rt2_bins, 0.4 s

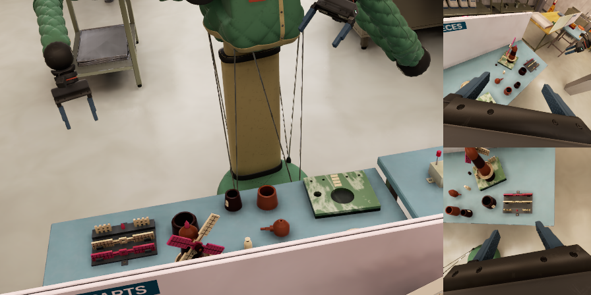R 545 -765 397, 43 8 -90, 13 -99 -3, 75. L 682 -37 597, 35 -74 -57, -85 -50 13, 110. Base. Camera 1935 -626 1269, -77 16 -61, 27 96 -8

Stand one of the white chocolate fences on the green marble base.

0 155 121 54 126 133 111 90 128 128 128 128 128 128 0 128 128 128
